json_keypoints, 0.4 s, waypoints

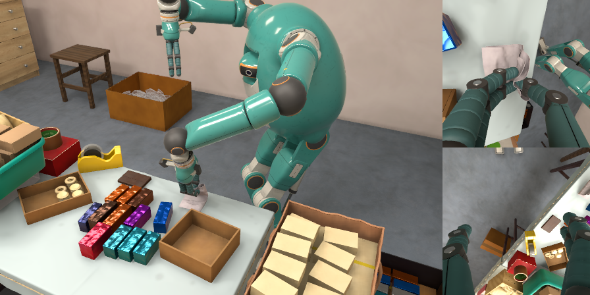R 436 59 1075, 0 0 -100, 0 100 0, 126, tips 0 -75 146, 12 74 147, -12 74 147. L 425 398 799, -21 -30 -93, -52 -77 37, 0, tips 0 7 147, 12 -5 148, -12 -5 148. Camera 553 1302 1524, -19 -82 -53, -97 22 1
{"right": {"points": [435.3, 58.6, 1195.0, 435.7, -14.4, 1075.0, 435.6, 131.7, 1075.0], "thumb": [0.0, -74.9, 145.6], "index": [11.5, 73.6, 146.7], "middle": [-11.5, 73.6, 146.7]}, "left": {"points": [450.2, 434.2, 910.3, 420.1, 389.9, 802.4, 430.4, 405.4, 795.1], "thumb": [0.0, 6.8, 146.8], "index": [11.5, -4.9, 147.8], "middle": [-11.5, -5.0, 148.0]}}

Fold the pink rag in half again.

{"right": {"points": [435.2, 58.7, 1195.0, 435.6, -14.4, 1075.0, 435.5, 131.7, 1075.0]}, "left": {"points": [451.0, 435.2, 903.2, 421.4, 392.9, 794.4, 431.7, 408.5, 787.4], "thumb": [0.0, -2.6, 143.1], "index": [11.5, 2.8, 145.1], "middle": [-11.5, 2.7, 145.2]}}
